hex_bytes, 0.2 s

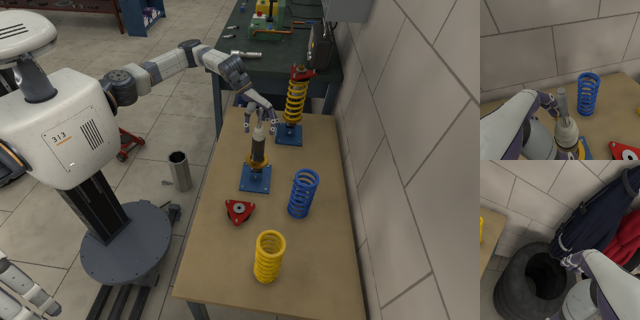R -273 346 112, 0 100 0, 86 0 -52, 96, tips 15 -12 123, 21 106 124, 4 106 125, -13 107 122, -28 104 102. L 68 589 698, -5 87 -50, -100 -1 7, 67, tips 15 -6 125, 24 -88 126, 6 -88 125, -10 -41 65, -22 -39 59. Base. Camera 840, 0 73 69, 100 0 0

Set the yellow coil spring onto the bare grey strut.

8008008008008008000008008008008008008008008008008008008008008008008157F966B8008008000B180081D8017F57E18068007E0800800800800800800800800800800
